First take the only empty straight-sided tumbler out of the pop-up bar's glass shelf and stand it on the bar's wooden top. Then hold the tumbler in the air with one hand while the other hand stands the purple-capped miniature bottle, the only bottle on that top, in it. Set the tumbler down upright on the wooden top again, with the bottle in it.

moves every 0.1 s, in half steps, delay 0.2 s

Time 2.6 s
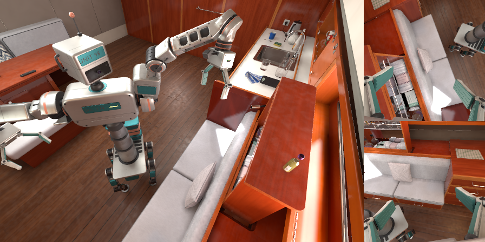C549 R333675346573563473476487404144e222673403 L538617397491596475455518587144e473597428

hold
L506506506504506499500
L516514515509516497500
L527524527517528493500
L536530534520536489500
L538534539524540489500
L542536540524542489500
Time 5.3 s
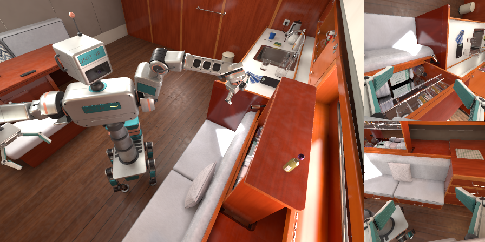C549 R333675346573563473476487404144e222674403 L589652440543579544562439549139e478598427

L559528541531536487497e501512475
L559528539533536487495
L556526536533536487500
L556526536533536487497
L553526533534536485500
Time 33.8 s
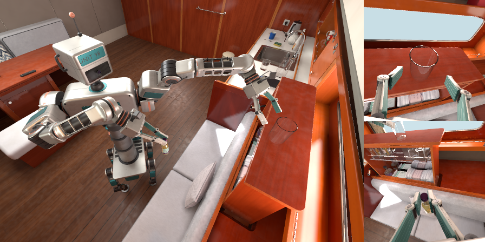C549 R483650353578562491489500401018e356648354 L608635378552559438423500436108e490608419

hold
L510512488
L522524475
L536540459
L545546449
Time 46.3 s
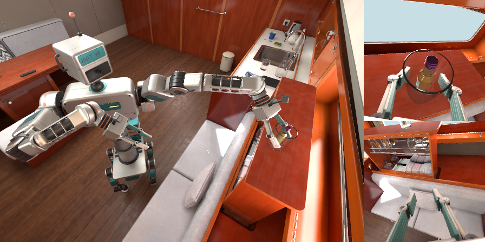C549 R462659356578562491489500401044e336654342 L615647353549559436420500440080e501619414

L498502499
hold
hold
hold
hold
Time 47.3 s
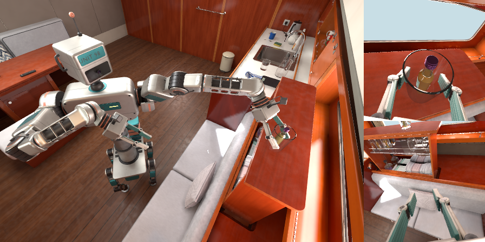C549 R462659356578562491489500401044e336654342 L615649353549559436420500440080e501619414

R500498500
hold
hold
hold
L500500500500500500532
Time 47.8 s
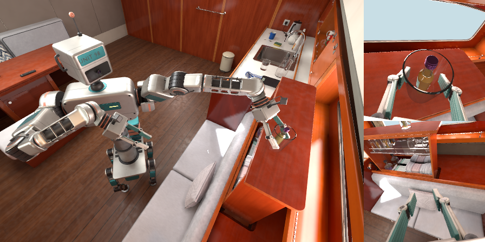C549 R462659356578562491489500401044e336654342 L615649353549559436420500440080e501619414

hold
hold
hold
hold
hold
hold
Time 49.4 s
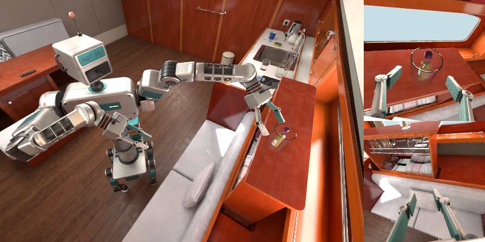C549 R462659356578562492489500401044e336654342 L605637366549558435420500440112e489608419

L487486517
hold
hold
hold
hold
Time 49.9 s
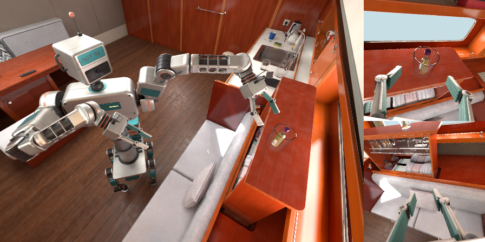C549 R462659356578562491489500401044e336654342 L600632373549559435420500440112e485603423

hold
hold
hold
hold
hold
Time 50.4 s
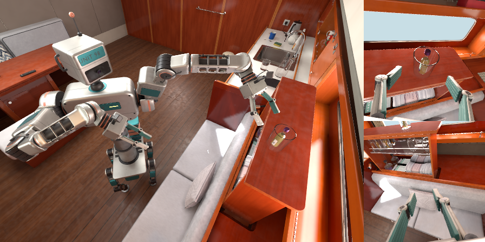C549 R462659356578562491489500401044e336654342 L600632373549559436420500440112e485603423

hold
hold
hold
hold
hold
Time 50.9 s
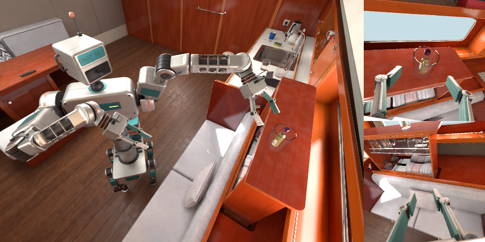C549 R462659356578562491489500401044e336654342 L600631373549559436420500440112e485603423

done
